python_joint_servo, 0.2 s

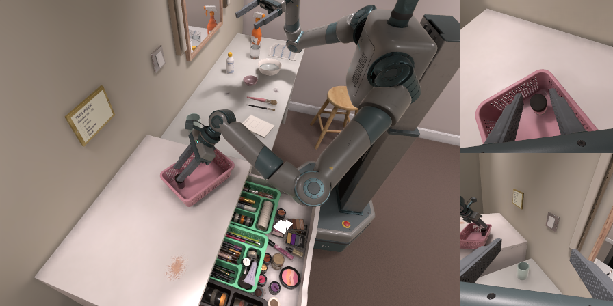R joints 43 38 -2 136 -112 81 15, 590 -196 465, 72 64 -28, 67 -75 0, 128. L joints 50 48 -39 97 -149 87 55, 755 466 189, 57 29 -76, 45 -89 0, 49. Torso joints 711. Camera 493 1017 949, 9 -66 -75, -99 -14 0
right.servo_j([0.749, 0.671, -0.039, 2.368, -1.953, 1.408, 0.255])
right.gripper.move(0.128)
left.servo_j([0.865, 0.834, -0.687, 1.699, -2.601, 1.524, 0.954])
left.gripper.move(0.049)
torso.move(0.711)

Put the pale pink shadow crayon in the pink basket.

right.servo_j([0.750, 0.671, -0.039, 2.370, -1.953, 1.410, 0.257])
left.servo_j([0.831, 0.959, -0.630, 1.787, -2.482, 1.486, 0.879])
